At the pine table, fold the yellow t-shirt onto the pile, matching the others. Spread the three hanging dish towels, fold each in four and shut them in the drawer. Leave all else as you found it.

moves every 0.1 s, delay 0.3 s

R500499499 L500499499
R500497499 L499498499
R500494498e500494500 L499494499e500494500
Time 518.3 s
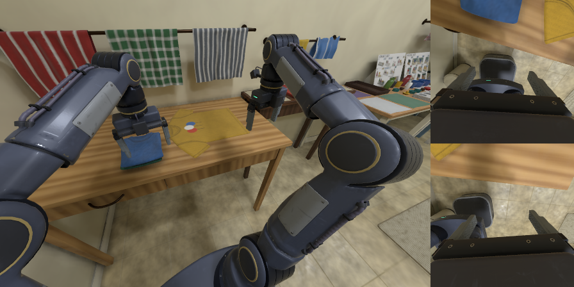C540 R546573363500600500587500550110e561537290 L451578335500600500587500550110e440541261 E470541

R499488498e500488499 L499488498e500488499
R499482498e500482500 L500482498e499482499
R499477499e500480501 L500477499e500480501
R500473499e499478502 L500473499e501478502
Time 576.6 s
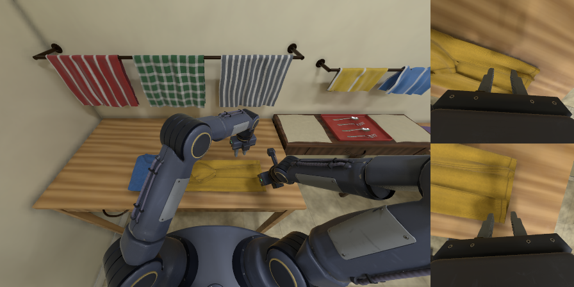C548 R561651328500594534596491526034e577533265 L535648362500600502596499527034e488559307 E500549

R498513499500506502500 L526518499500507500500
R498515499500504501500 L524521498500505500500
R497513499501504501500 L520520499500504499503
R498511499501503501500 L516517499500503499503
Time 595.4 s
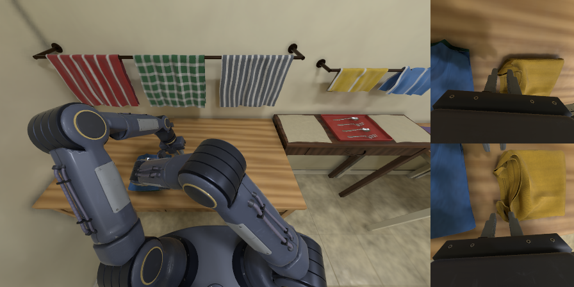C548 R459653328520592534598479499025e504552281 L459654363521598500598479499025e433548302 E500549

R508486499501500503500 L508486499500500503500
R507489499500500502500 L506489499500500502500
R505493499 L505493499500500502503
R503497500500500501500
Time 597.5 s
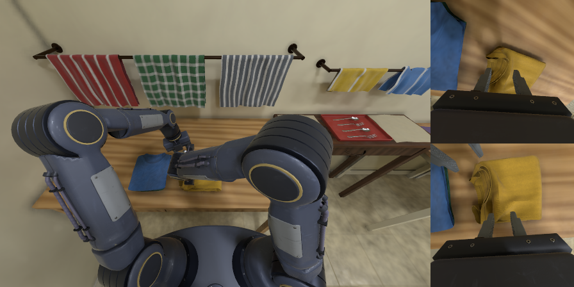C548 R482646329503594535600497500033e527538278 L466644357520598499592481533045e438542296 E500549

R517504500501500504500 L506499493497486497500
R516504501500500504500 L506499493497487498503
R515504501500500503500 L506500493496486498500
R514504501500500502500 L506500493496486498503
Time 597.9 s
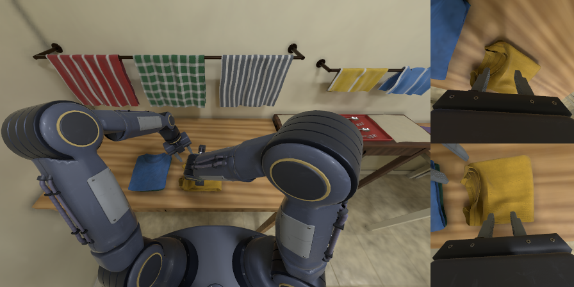C548 R489647330498593536600503500033e533535277 L468644354525597500583479551051e438541293 E500549

R513504500 L506501494495487498500
R512504500501500502500 L506501494496487498503
R512505500 L507501494496486498500
R512505500 L506501493496486498503
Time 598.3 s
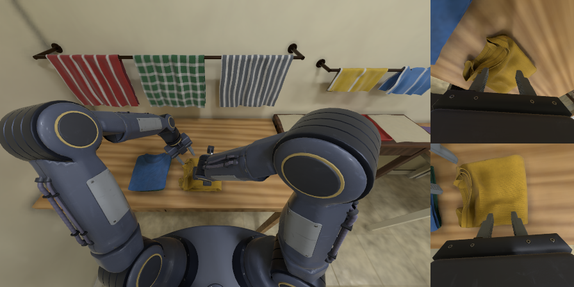C548 R495650330494593536600507500036e537535277 L471645352528596499571480568057e439540292 E500549

R511506500500500501500 L506502494495487498500
R510506501500500502503 L506503494495487498500
R510506501500500502500 L507504495495487498500
R509506500501500502500 L507504494496486498505
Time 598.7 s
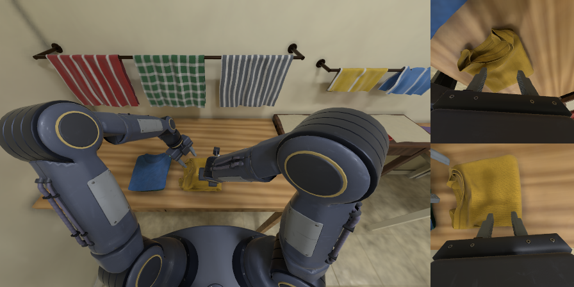C548 R500652331492593537600508500036e538534277 L473645350531595499556483581063e440540292 E500549

R508507500 L507505494496486498500
R507509499500500501500 L507505495496487498503
R506509500500500502500 L508506495496487498500
R506510500 L508507496496487498500
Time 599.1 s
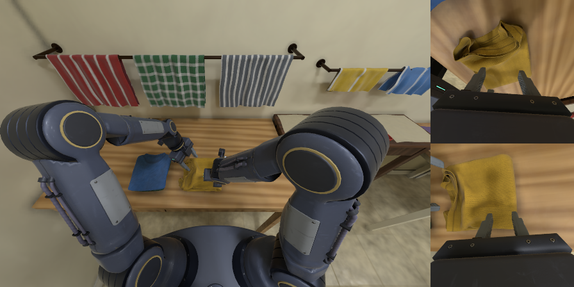C548 R504655331490592537599511500039e538534278 L476647348534594499538487592068e441540292 E500549

R505512499501500501500 L508510495495487497500
R503514499 L507513496495487496504
R502515499 L507518496495488497500
R502516499 L507520497496490497500
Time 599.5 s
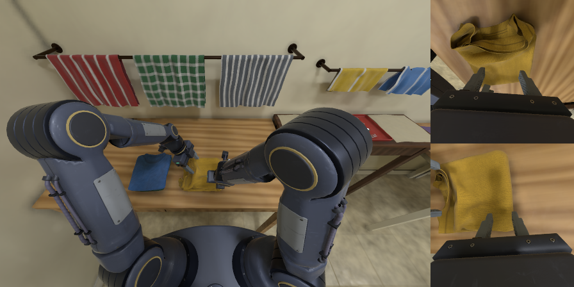C548 R506659332488592537599513500039e535536279 L479650346537593500520492598071e442540293 E500549

R502514499 L506518498497493498500
R502510499 L504513498498495498500
R501505499 L503506498499497499500
hold
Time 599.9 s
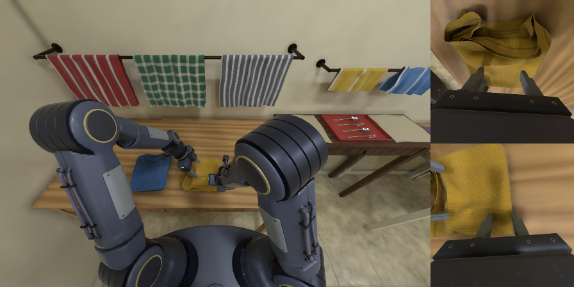C548 R507665332488592538599513500039e525539280 L482658345541591500504499600075e443543298 E500549

hold
hold
L498502500
L496505500
L494508499
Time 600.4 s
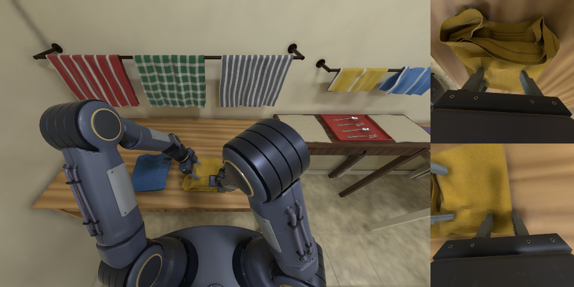C548 R507667332487592538599514500039e520541280 L482661345542591500500500600075e443545300 E500549

L492508499
L489506499
L487502499
L484500499
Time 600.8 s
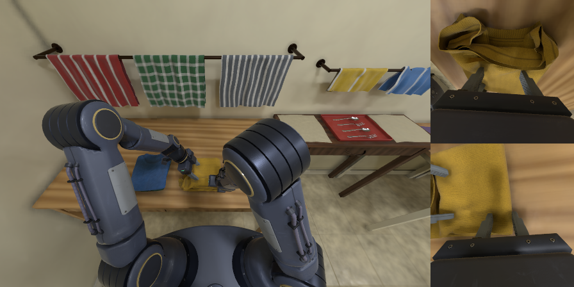C548 R507667332488592538599514500039e521541280 L480663345542591500500500600075e442546302 E500549

L483500499
L483500500
L483500500
L482500500
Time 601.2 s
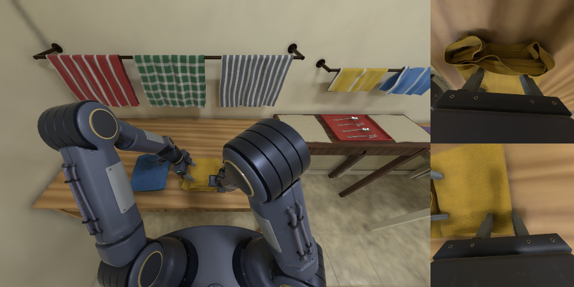C548 R507667332487592538599514500039e521541280 L474664345542591500500500600075e439546302 E500549

L483500499
L482500499
L481501499
L480501500
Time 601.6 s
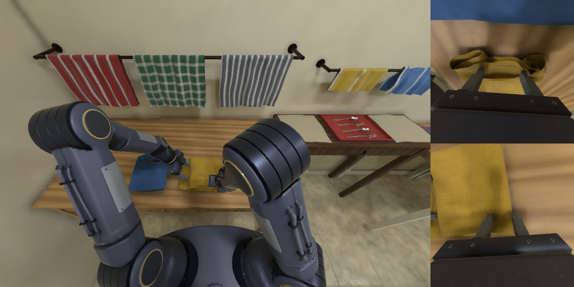C548 R507667332488592538599514500039e521541280 L467665345542591500500500600075e436547301 E500549

L482501499
L485501499
L490500500500501500497
L496497500501504502500
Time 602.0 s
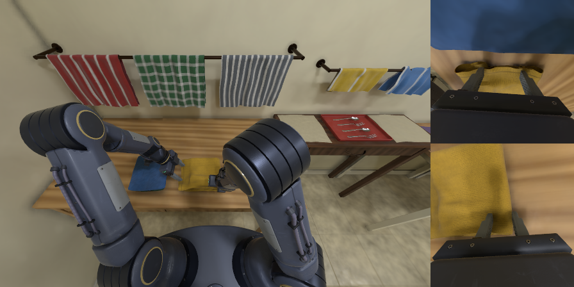C548 R507667332488592538599513500039e521541280 L459665345542591500500500600075e432547301 E500549

L499495501503506504495
L501491501504508504500
L501487502503508504500
L502483503503508504500
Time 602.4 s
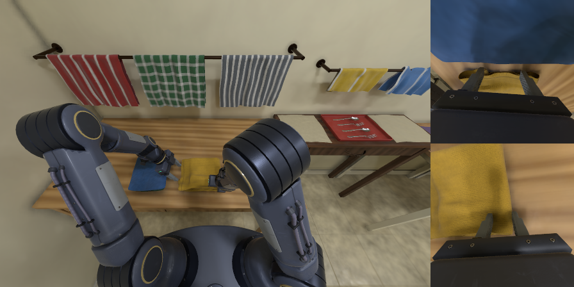C548 R507667332488592538599513500039e521541280 L456665345541591499504499600073e431548301 E500549

L503481504503508504496
L503480504503508504500
L503481504503507503500
L502484503502505503500
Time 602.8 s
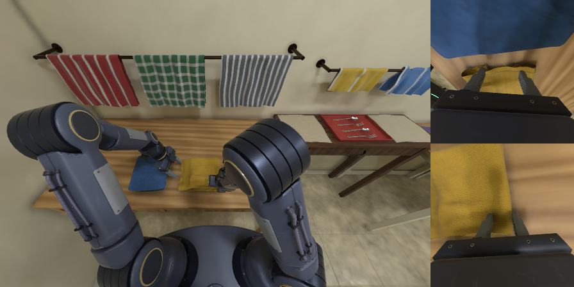C548 R507667332488592538599513500039e521541280 L456659347536593499515495599066e433545297 E500549

L502489502501503502500
hold
L501498500
hold
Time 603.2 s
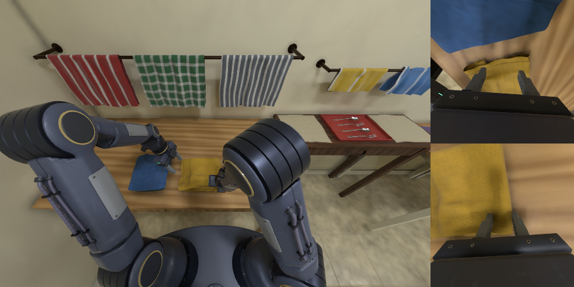C548 R507667332488592538599513500039e521541280 L456653348531595500524493597066e435542293 E500549

hold
L502498501501503501500
L504497502501505502497
L507496504502508502500
L510496505502510503500
L511496506502513504500
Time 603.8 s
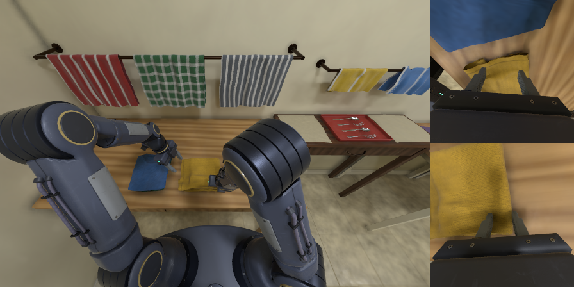C548 R507667332488592538599513500039e521541280 L457652349531595499526492596066e436541293 E500549

L512496506502513504496
L513496505502513504500
L514496505502513504500
L515497505502514504500
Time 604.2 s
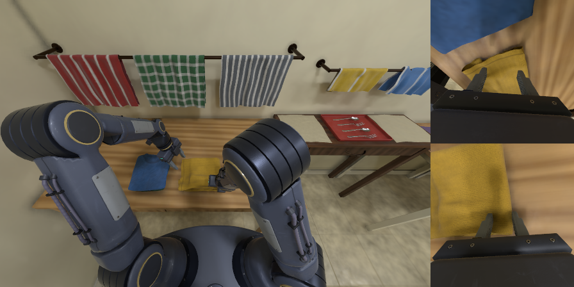C548 R507667332488592538599513500039e521541280 L460650351526596498540491591063e438542294 E500549

L514497506503514504496
L515497505503513504500
L515498504502513504500
L516498504502514504500
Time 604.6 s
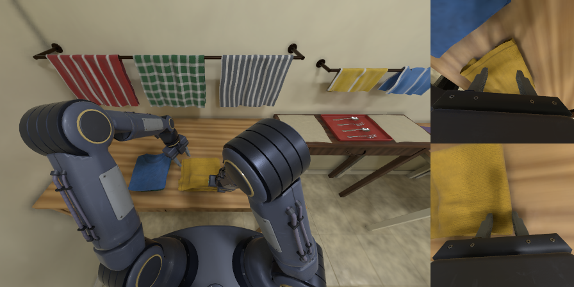C548 R507667332488592538599514500039e521541280 L465649354520598496557492582059e442542296 E500549

L516498504502514504496
L517499504503513504500
L518499503503513505500
L518499503502513504500
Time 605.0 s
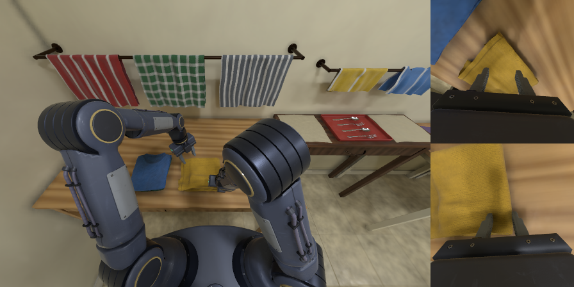C548 R507667332488592538599514500039e521541280 L471648356514599496572493569055e447543298 E500549

L518499502502514504495
L518499502502514504500
L518499502503513504500
L519500502502513504500
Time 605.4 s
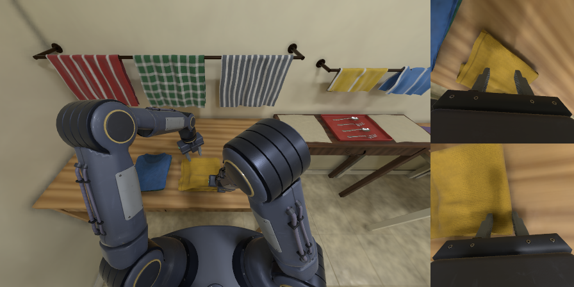C548 R507667332487592538599514500039e520541280 L478648358507600497584496554051e452544300 E500549

L520501501501513504500
L523504501500512505500
L526507500500511505496
L527511500500511505500
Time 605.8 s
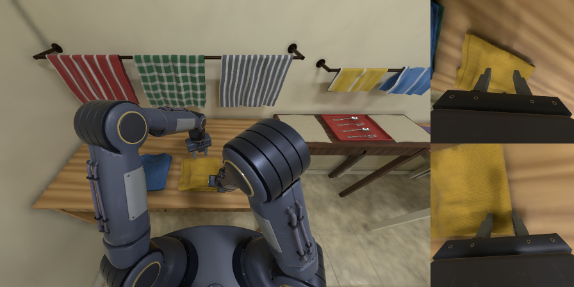C548 R507667332487592538599514500039e520541280 L485648359502600499592499539046e457545301 E500549

L527514500499512504495
L526518500499512504500
L523519500500512504500
L516519500500510504500
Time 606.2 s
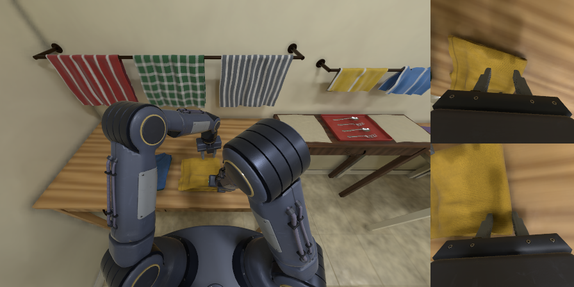C548 R507667332487592538599514500039e520541280 L494650359495600499597505522046e466548305 E500549

L510519500500508503500
L505520500500504502500
L502520499
L500516499500500500500
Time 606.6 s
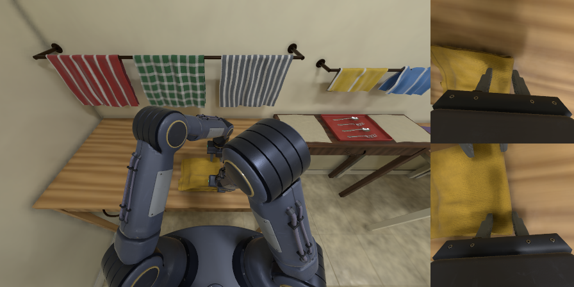C548 R507667332487592538599514500039e520541280 L505659360488599500599512504041e475554309 E500549

L500511499
L500506499
hold
hold
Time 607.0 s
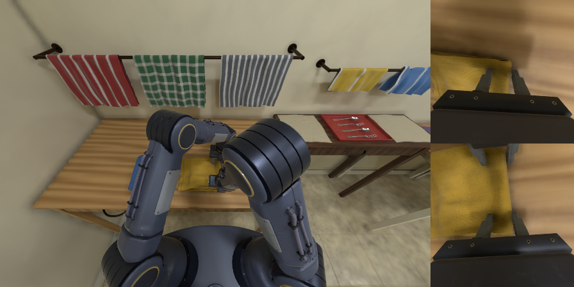C548 R507667332487592538599514500039e520541280 L506667360486599500599514500041e478559312 E500549

hold
R500501499500500500493 L500501499500500500493
hold
hold
L500502499500500499500
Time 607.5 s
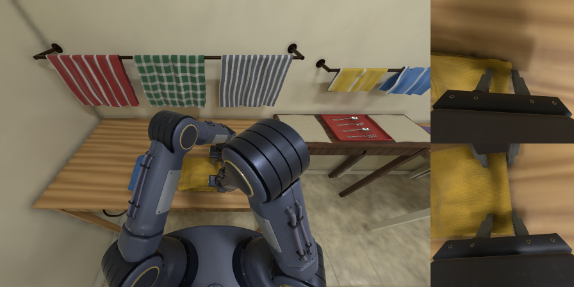C548 R507667332487592538599514500039e520541280 L506668360486599500599514500041e479559312 E500549

hold
hold
R500501499500500500494 L500502499500500499492
hold
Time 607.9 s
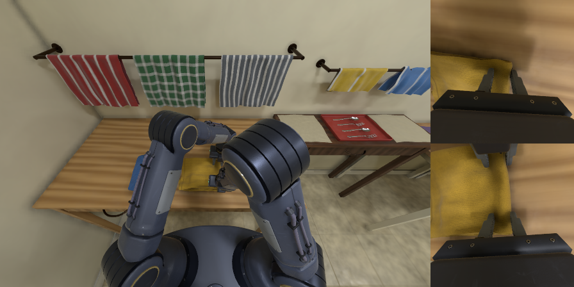C548 R507667332487592538599514500033e520541280 L506668360485599500599515500034e479559312 E500549

hold
L501502499
R501501499499500500493 L501502499500500500493
hold
hold
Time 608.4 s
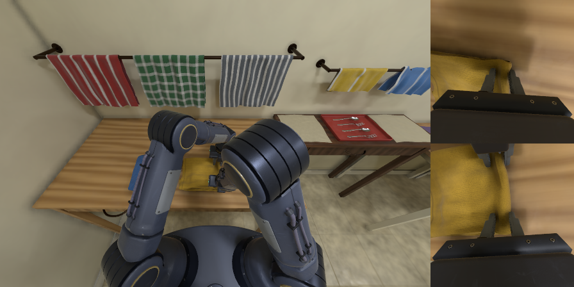C548 R507667332487592538599514500027e520541280 L506668360486599500599514500027e479559312 E500549

R500502499500500499500 L500502498500500499500
R501502499500500499493 L500502498500500499493
R501501499
hold
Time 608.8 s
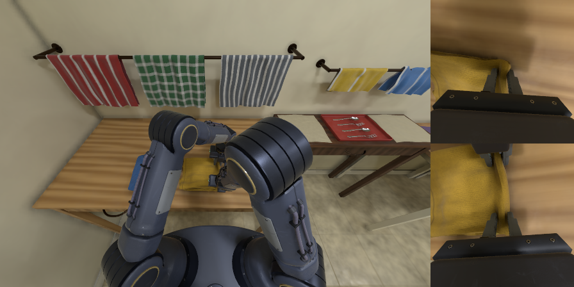C548 R507667332487592538599515500021e521541281 L506668360485599500599515500022e479559312 E500549

hold
R501502499500500499492 L500502499500500499492
R501502499500500499492
R501502499500500499495 L501503499500500499495
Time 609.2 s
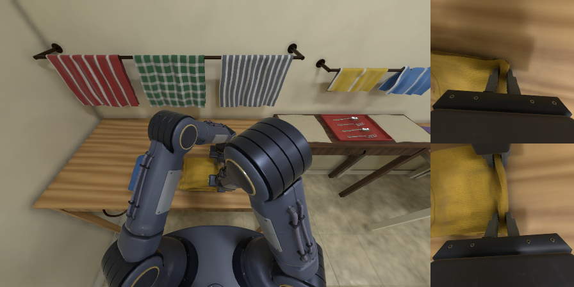C548 R507667332487592538599514500016e521541280 L506668360486599500599514500016e479559312 E500549

R501502499500500499495 L501503499500500500495
R501502498499500500495
hold
hold
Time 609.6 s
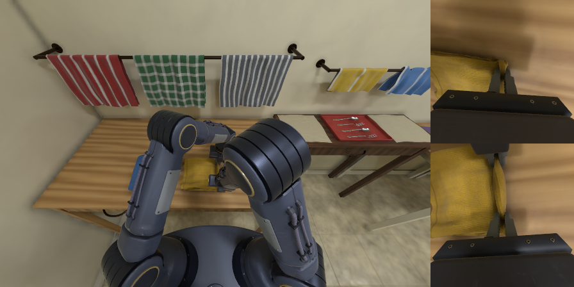C548 R507667332487592538599514500010e521541280 L506667360486599500599514500008e479559312 E500549

R501502499500500499500
hold
hold
hold
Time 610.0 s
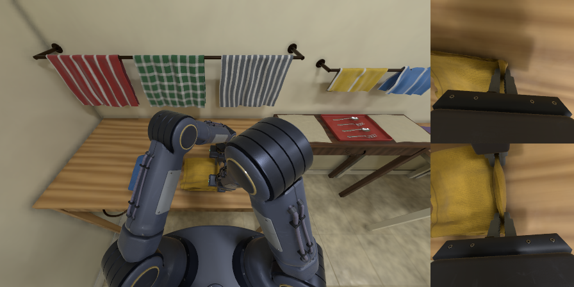C548 R507667332486592538599515500009e521541280 L506667360485599500599515500008e479559312 E500549

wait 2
R500497498 L499498498
R498492498 L498492499500500498500
R496486499500500498500 L497485499
R495480500500500498500 L495480499500500498500
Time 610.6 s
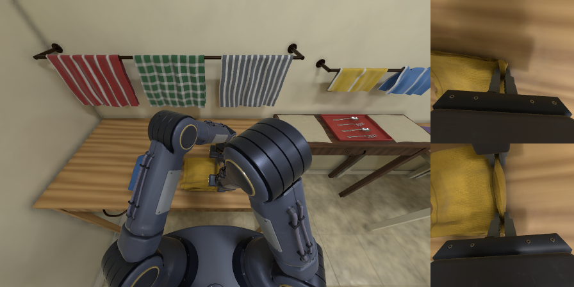C548 R507667332487592538599514500009e521541280 L506667360485599500599515500008e479559312 E500549

R493476500500500498500e536488501 L494475499500500498500
R492475500500500498500e535490501 L493474500500500498500
R492475500500500498500e528493499 L493474500500500498500
R491474500500499498500 L491474499500499498500
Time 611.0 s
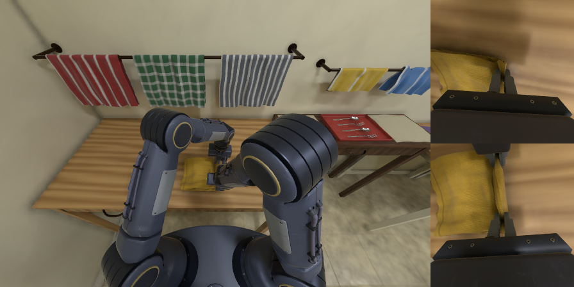C548 R505661332489592538599512500008e528537279 L505662360488599500599512500007e476556310 E500549

R490474499500499497500 L490474499500498498500
R489474500500498497500 L489474500500498498500
R489475500500498497500 L489474500500498497500
R489476500500498498500 L488475500500498497500
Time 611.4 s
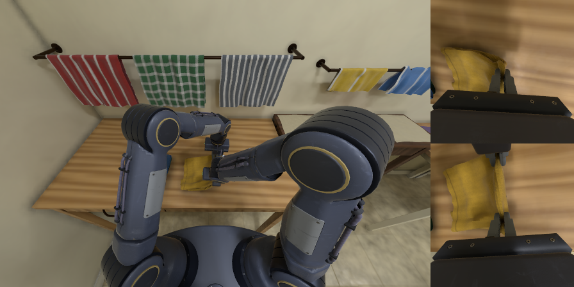C548 R502651332491592538600510500008e541534278 L502652360491600500600509500007e470550306 E500549

R488475500500498498500 L487475500500498497500
R488475500500499497500 L487476501
R488476501500499497500 L486476501500499498500
R488477501500498497500 L485477501500498497500
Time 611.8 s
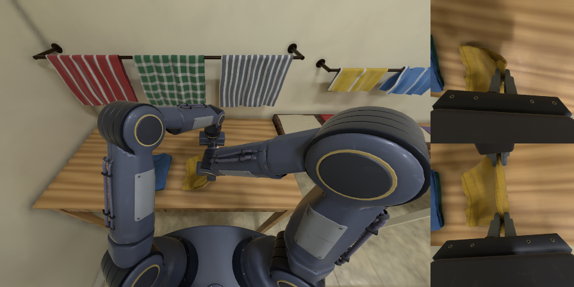C548 R498641332493592538600506503008e546533276 L497641360494600500600505503007e463546302 E500549

R489478501500498498500 L485478501500497497500
R489479501501497498500 L485479501500497498500
R489479502501494497500 L484479501500494498500
R489480503501491497500 L483479502501491498500
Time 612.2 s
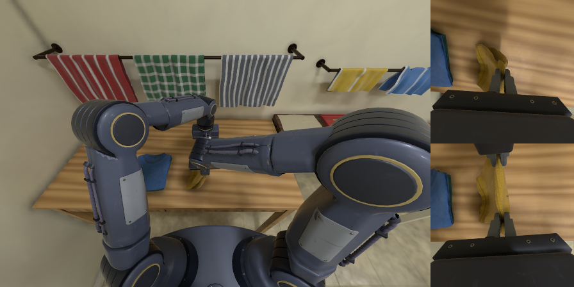C548 R493631333496593537600502505008e548532274 L492632361498600500600502505007e457542298 E500549

R490479504500490497500 L481479503501490498500
R490480505501490498500 L481479504501490498500
R490480506501490498500 L480479505500490498500
R490480508501490498500 L480480505500490498500
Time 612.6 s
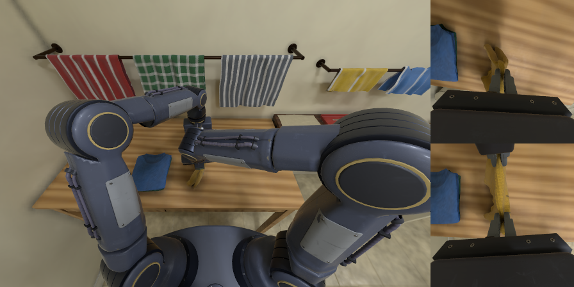C548 R488622334496592538599498513008e548532274 L485623362502600501599498513007e452540294 E500549

R490480509501490498500 L479481506501490498500
R490482509501490497500 L479482506501490498500
R489484509501489497500 L478483506501489498500
R489486510501489498500 L478485505501489497500
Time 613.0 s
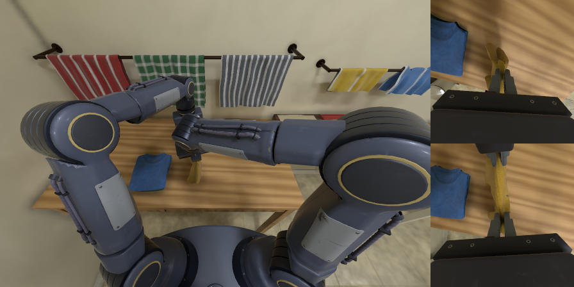C548 R484614337494592538596495527008e549532275 L477615364504600502596495527007e447539291 E500549

R490488510501490498500 L479488505501490497500
R489490509501490498500 L480490505501490498500
R488493509501489498500 L480493504501489499500
R489494509501489499500 L480494504501489499500
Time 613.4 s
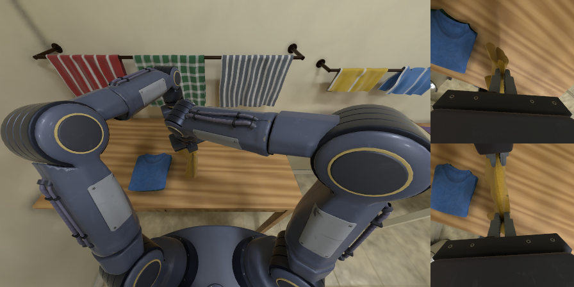C548 R479607341491592538591491541008e548533278 L468608367508600504591491541007e444538289 E500549

R489495509501489499500 L481495504501489499500
R489495510502489499500 L481495504501489499500
R489495511502489499500 L480495504501489499500
R489495511501489499500 L481495504502489499500
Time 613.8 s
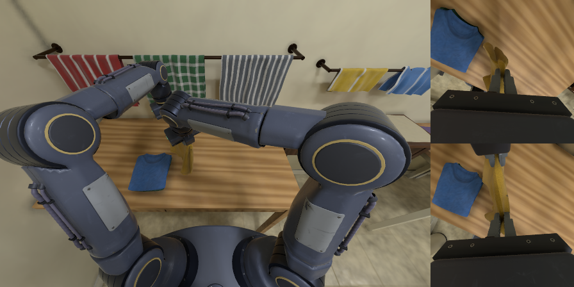C548 R474604345488592537583489554008e546535281 L459605369509599506583489554007e441538288 E500549

R489495512501489499500 L481495504502488499500
R489496511501489499500 L481496504501489499500
R488496511502489499500 L481496504501489499500
R488497512502489499500 L481496503502489499500
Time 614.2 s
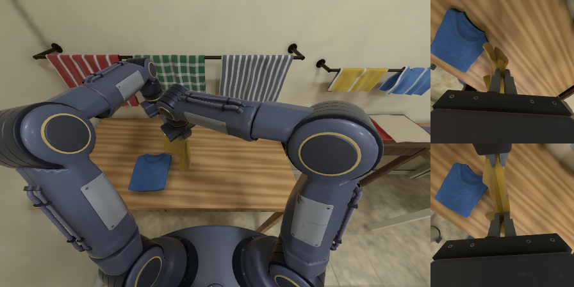C548 R470602350484592537574486566008e543536286 L451603371510599510574486566007e439538287 E500549

R488497512502488499500 L481496503502489499500
R488497512501488499500 L480496503502488499500
R488497512501489499500 L482497504501489499500
R487497512501489500500 L481498503501489499500
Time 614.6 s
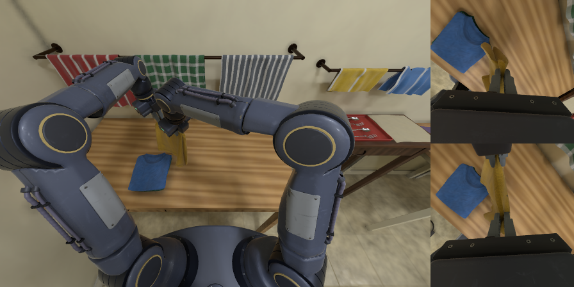C548 R465602355481591536564484575008e541539290 L444602373510599512564484576007e438538287 E500549

R487498512502489499500 L481498502501489499500
R487498512502489499500 L481498502502489499500
R486498511502489499500 L481498502502489500500
R486499512502489500500 L480499502502489500500
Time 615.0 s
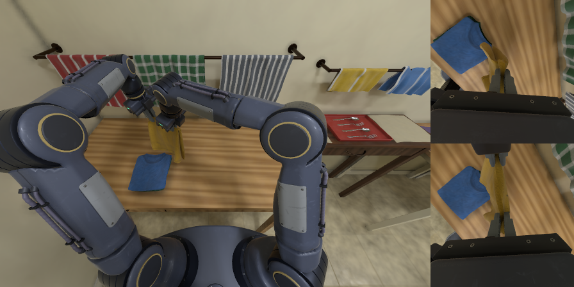C548 R459600361476591533549482585008e537543296 L434601375509598516549482585007e436538287 E500549

R486500511502489500500 L482499502502489499500
R485499512503489499500 L481499501502488499500
R483499511503489499500 L480499501503489500500
R483500510503489500500 L481499501503489500500
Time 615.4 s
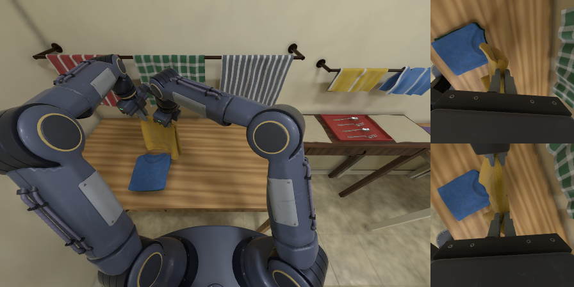C548 R453600366472591531534479592008e533548301 L426601376507598520535479591007e435539287 E500549

R483500511503489500500 L481500500503489500500
R482499512503489500500 L480500500503489500500
R481500511503489500500 L480500501503489500500
R481501510503489500500 L481500501503489500500
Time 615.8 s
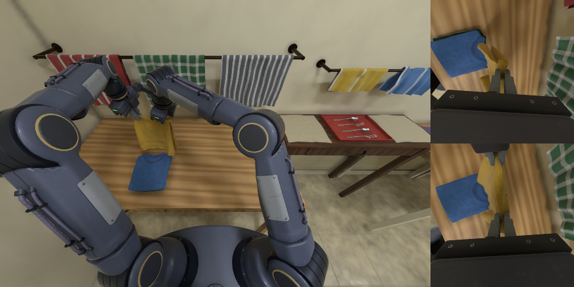C548 R446600371468590530520475595008e527554306 L418601377505597524520475595007e434539286 E500549

R483501509503490500500 L483500500503490500500
R486500509503492500500 L485500499502492500500
R489500506502494500500 L489500499502494500500
R492500504501496500500 L493500500501495500500
